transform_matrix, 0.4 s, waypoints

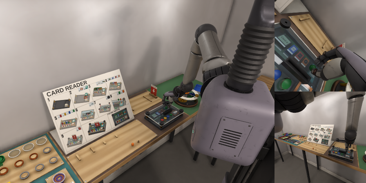R 269 -493 50, 0 0 -100, 87 -49 0, 12, tips 12 27 104, 20 52 106, 6 52 105, -8 34 55. Base. Camera 170 487 724, 25 -82 -52, -94 -32 6
matrix: 0.490 0.872 -0.003 0.269 0.872 -0.490 0.003 -0.493 0.001 -0.004 -1.000 0.050; gripper: 0.012; thumb: 0.012 0.027 0.104; index: 0.020 0.052 0.106; middle: 0.006 0.052 0.105; ring: -0.008 0.034 0.055
base: 0.000 0.000 0.000

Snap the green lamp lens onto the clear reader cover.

matrix: 0.490 0.872 -0.003 0.269 0.872 -0.490 0.003 -0.493 0.001 -0.004 -1.000 0.054; gripper: 0.011; thumb: 0.012 0.029 0.105; index: 0.020 0.049 0.106; middle: 0.006 0.049 0.105
